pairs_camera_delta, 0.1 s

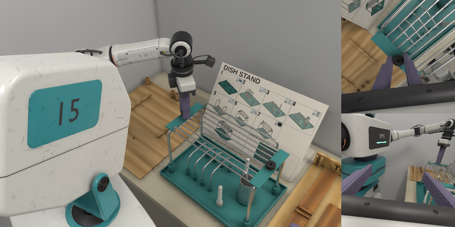R 226 287 648, -82 -29 50, 57 -57 59, 128. L 48 -5 1089, 7 73 68, 20 65 -73, 27. Base. Camera 990, -7 -73 -68

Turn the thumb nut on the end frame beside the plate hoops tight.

R: position x=+0 y=+0 z=+0 | L: position x=+0 y=+0 z=+0 rotation rx=+1.8 ry=+19.8 rz=+18.3 grip=-26 | base forward=+0 left=+0 turn_left=+0.0
